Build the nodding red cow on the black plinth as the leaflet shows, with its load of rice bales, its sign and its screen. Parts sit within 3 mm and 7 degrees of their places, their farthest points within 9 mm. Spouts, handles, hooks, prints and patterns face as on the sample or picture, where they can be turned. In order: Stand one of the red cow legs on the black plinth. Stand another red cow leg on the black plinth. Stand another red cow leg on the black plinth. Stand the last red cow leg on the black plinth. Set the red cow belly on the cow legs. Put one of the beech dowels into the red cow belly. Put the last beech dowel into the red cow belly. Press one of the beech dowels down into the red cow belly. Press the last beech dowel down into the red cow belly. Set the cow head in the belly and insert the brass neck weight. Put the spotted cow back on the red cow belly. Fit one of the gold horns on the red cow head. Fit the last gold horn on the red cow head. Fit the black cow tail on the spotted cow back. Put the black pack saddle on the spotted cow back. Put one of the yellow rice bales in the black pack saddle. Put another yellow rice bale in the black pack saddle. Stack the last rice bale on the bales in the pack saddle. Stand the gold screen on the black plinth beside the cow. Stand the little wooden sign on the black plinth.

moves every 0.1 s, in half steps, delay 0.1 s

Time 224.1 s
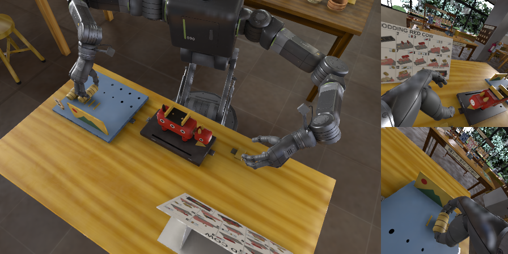C557 R400701427500600500452500412045t516514624i524574625m507574625r490542556l478541551e380662521 L550689351432561540550499587058t515490624i524417625m506417625r490460566l478461560e627674422

R535402487
R557416478e503450441
R578436467500502500500
R590454462
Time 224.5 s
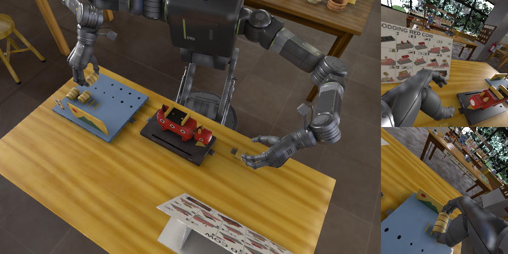C557 R413683421500600500451500413045t516514624i524574625m507574625r490543556l478541551e381653509 L550689351432561540550499587058t515490624i524417625m506417625r490460566l478461560e627674422

R597472459
R600482460e528450406
R602490459e535450406
R599494458e543456407
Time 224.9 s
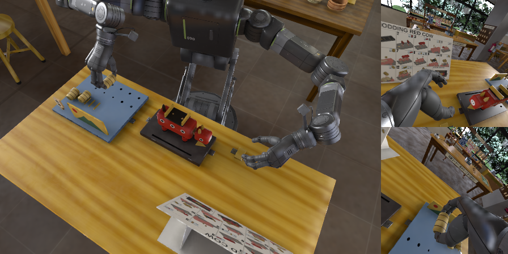C557 R432680413500600500451500413045t516514624i524574625m507574625r490543556l478541551e386642489 L550689351432561540550499587058t515490624i524417625m506417625r490460566l478461560e627674422

R599498458e550462407
R600500460
R599498458499502498500
R599498458
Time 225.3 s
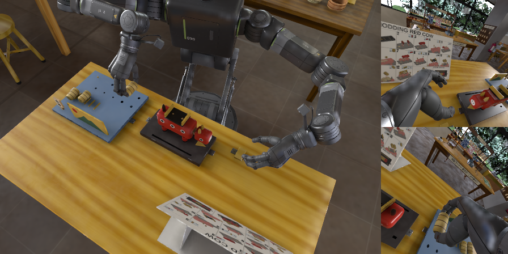C557 R452680404500600500450500413045t516514624i524574625m507574625r490543556l478541551e398635470 L550689351432561540550499587058t515490624i524417625m506417625r490460566l478461560e627674422

R599498458e577476420
R600500460e583478426
R598500461e588486430
R597502459e590492436
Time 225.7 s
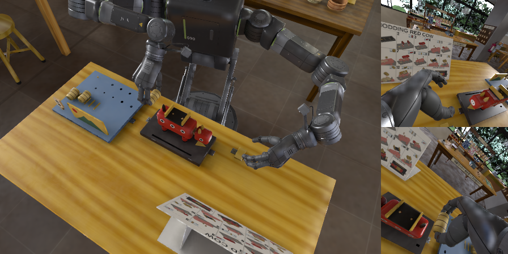C557 R474680395500600501450500414045t516514624i524574625m507574625r490543556l478541551e415631454 L550689351431561540550499587058t515490624i524417625m506417625r490460566l478461560e627674422

R595504459498502501500
R590510462
R562524477
R530534491499500498500
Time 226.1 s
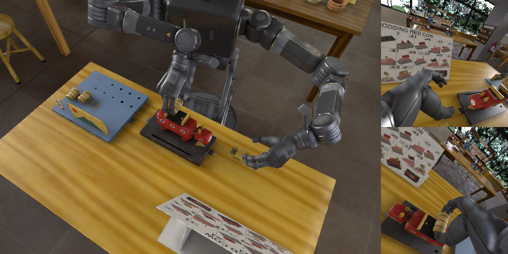C557 R492683387499600500449500414045t516514624i524574625m507574625r490543556l478541551e432631443 L550689350431561540550499587058t515490624i524417625m506417625r490460566l478461560e627674422

R506524498
hold
R498500504
hold
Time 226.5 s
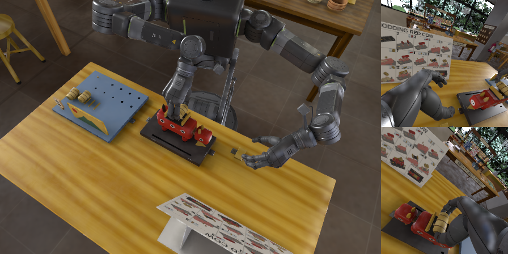C557 R493687387500600500449500414045t516514624i524574625m507574625r490543556l478541551e433633442 L550689351432561540550499587058t515490624i524417625m506417625r490460566l478461560e627674422

R499498503
R498500501
R497506499502500496500
R497512499
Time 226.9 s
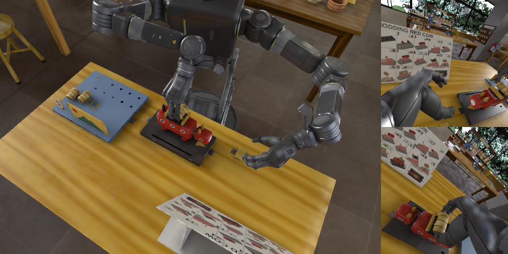C557 R493687386500600501449501414045t516514624i524574625m507574625r490543556l478541551e433634442 L550689351431561540550499587058t515490624i524417625m506417625r490460566l478461560e627674422

R498514501
R501514502
R501512502
R499508503
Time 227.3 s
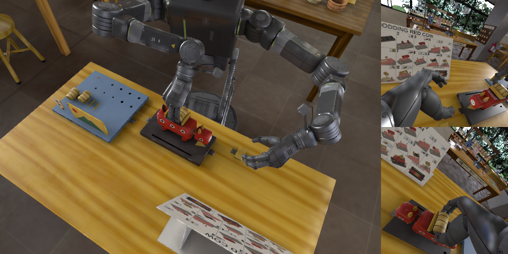C557 R493691386501600501449502414045t516514624i524574625m507574625r490543556l478541551e433636441 L550689351432561540550499587058t515490624i524417625m506417625r490460566l478461560e627674422

R499504503
R498502501e503496501
R498502501
R499500503
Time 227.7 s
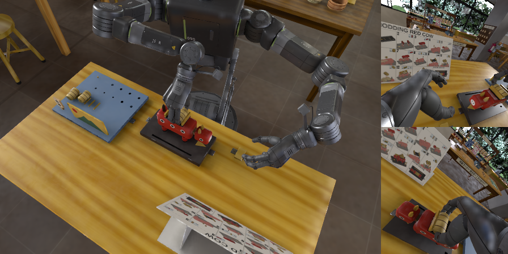C557 R493692386501600501449502414045t516514624i524574625m507574625r490543556l478541551e433635441 L550689351432561540550499587058t515490624i524417625m506417625r490460566l478461560e627674422

R499500503
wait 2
Rt500507500i500497500m500497500
R499498503t500501500i500501500m500500501
Rt500499500m500501500
Rt500499500i500502500m500502500
Rt500498500i500502500m500502499
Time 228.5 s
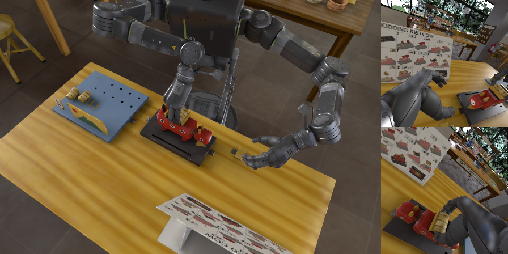C557 R493692386501600501449502414049t515512625i524576626m507576626r490543556l478541551e433636441 L550689351432561540550499587058t515490624i524417625m506417625r490460566l478461560e627674422

R498494504t500497500i500503500m500503500
R497472502t500493500i500510500m500510500r500498504l500499502
R489452505t500489500i500514500m500514500r500499503l500498505
R455462522t500493500r500498507l500499504
R418488538498500501500r500500504
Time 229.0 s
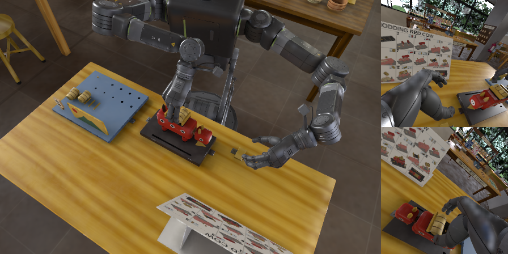C557 R490686387501600501449502414072t515502625i524590626m507589625r490542560l478540555e430633444 L550689351431561540550499587058t515490624i524417625m506417625r490460566l478461560e627674422

R395506548r500500504l501500502e409506551
R394512549r500500502e410506560
R397514547t500501500r500500502l500500502e415512564
R399514546l500500502e416518570
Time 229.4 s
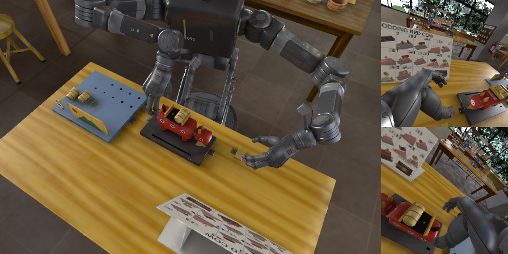C557 R471688396501600500449501414074t515502625i524591626m507591625r490541564l479540557e410635456 L550689351432561540550499587058t515490624i524417625m506417625r490460566l478461560e627674422

R397518547r500499501
R395518548r500499501
R395518548r500499501
R397518547l501499501e437534595
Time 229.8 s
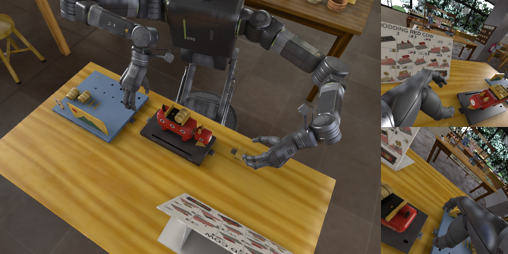C557 R449691405501600500449501414073t515502625i524591626m507591625r490540565l478540559e393641473 L550689351431561540550499587058t515490624i524417625m506417625r490460566l478461560e627674422

R397518547e444532602
R396516549
R398516548
R397520547
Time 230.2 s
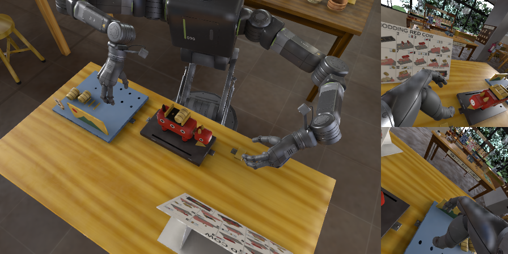C557 R428695415501600500449501414073t515502625i524591626m507591625r490540566l479539560e383650496 L550689351431561540550499587058t515490624i524417625m506417625r490460566l478461560e627674422

R396520545
R397520547
R399522546499500503500
R400526544
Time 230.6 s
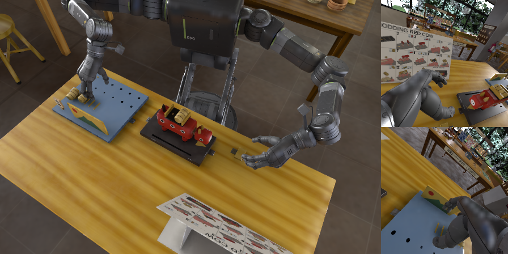C557 R407700424501600500449501414073t515502625i524591626m507591625r490540566l479539560e380660517 L550689351432561540550499587058t515490624i524417625m506417625r490460566l478461560e627674422

R406538543
R419548537
R453556523
R484552508
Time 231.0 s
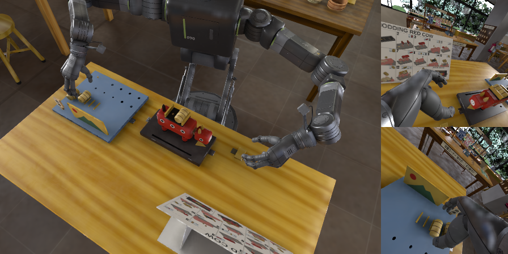C557 R388709432500600500449500414073t515502625i524591626m507591625r490540566l479539560e382666530 L550689351432561540550499587058t515490624i524417625m506417625r490460566l478461560e627674422

R501534502
hold
hold
hold
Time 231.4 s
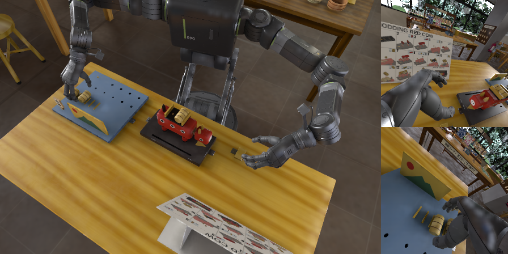C557 R388715432500600500449500414073t515502625i524591626m507591625r490540566l479539560e382666531 L550689351432561540550499587058t515490624i524417625m506417625r490460566l478461560e627674422

R501498502
hold
hold
R502498499
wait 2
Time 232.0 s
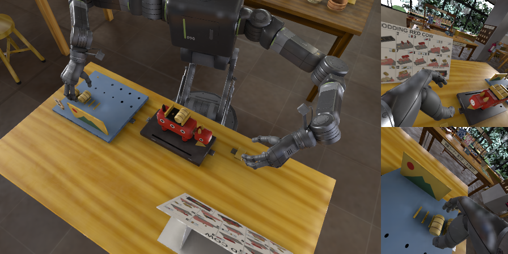C557 R388715432500600500449500414073t515502625i524591626m507591625r490540566l479539560e382666530 L550689351432561540550499587058t515490624i524417625m506417625r490460566l478461560e627674422

hold
R500506504t500504500i500496500m500495500
R500516504
R500524504t500504500i500496500m500495500
R499524503498498501500t500504500i500496500m500495500
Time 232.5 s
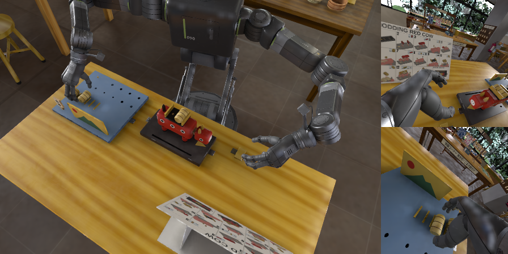C557 R388718432500600500449500414065t515506625i524587626m507586625r490540566l479539560e382667531 L550689351432561540550499587058t515490624i524417625m506417625r490460566l478461560e627674422

R499520503t500504500i500496500m500495500
R501514502t500504500i500496500m500495500
R501506502t499504500i500495500m500495500
R501502502t499504500i500495500m500495500
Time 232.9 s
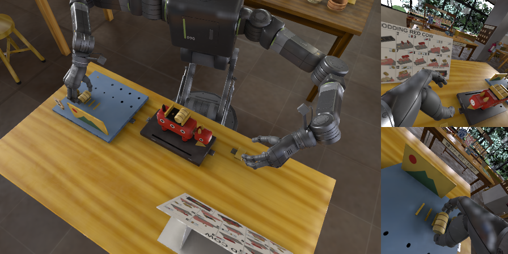C557 R388722432500600500450500414057t516510625i524583626m507581625r490540566l479539560e382667531 L550689351432561540550499587058t515490624i524417625m506417625r490460566l478461560e627674422

Rt500504500i500495500m500495500
Rt500504500i500495500m500495500
Rt500504500i500495500m500495500
Rt500499500i500495500m499500500
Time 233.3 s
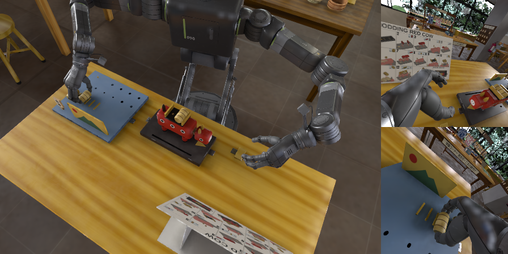C557 R388722432500600500450500414048t515513625i524577626m507576626r490540566l479539560e382667531 L550689351432561540550499587058t515490624i524417625m506417625r490460566l478461560e627674422

Rt500501500i500499500m500499500
Rt500507499i500498499m500497499r500500499l500500499
Rt501512498i500497499m500494498r500500497l500500497
Rt501513498i499495499l501500497
